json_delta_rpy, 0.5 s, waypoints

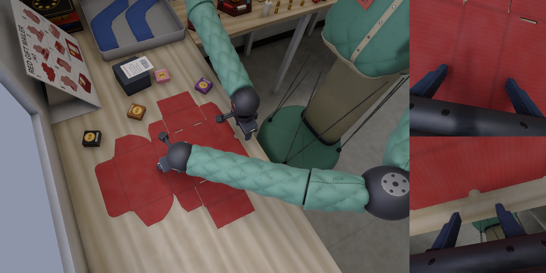R 610 42 816, -17 -2 -98, -7 -100 3, 60. L 893 30 797, -2 -38 -93, -100 6 0, 100. Base. Camera 1031 411 1694, -28 -41 -87, -87 49 5

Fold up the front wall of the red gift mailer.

{"right": {"position": {"x": 2.0, "y": -0.3, "z": 0.1}, "rotation": {"roll": 0.0, "pitch": 0.1, "yaw": 0.0}}, "left": {"position": {"x": 0.1, "y": -0.2, "z": -17.4}, "rotation": {"roll": 0.3, "pitch": -0.1, "yaw": 0.1}}}
